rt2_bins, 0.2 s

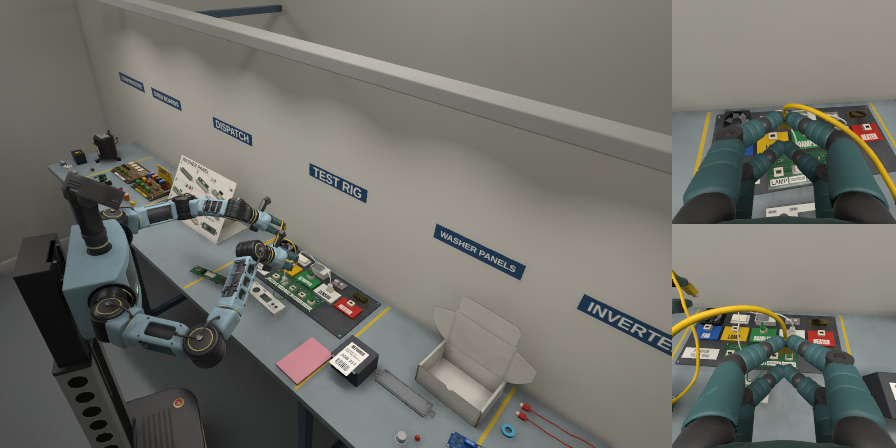R 621 -96 284, 69 37 -62, 48 -88 0, 0, tips 19 -6 131, 19 10 132, -19 4 131, -19 -5 131. L 648 138 260, 76 17 -62, 29 -95 9, 1, tips 19 9 130, 19 -8 131, -19 -4 131, -19 5 131. Base. Camera 279 -1179 1219, 35 75 -57, 92 -39 5

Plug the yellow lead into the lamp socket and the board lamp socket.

0 137 139 101 128 130 124 255 128 128 128 128 128 128 128 128 128 128 128 128 135 125 94 128 126 140 255 128 128 128 128 128 128 128 128 128 128 128 128 128 128 128
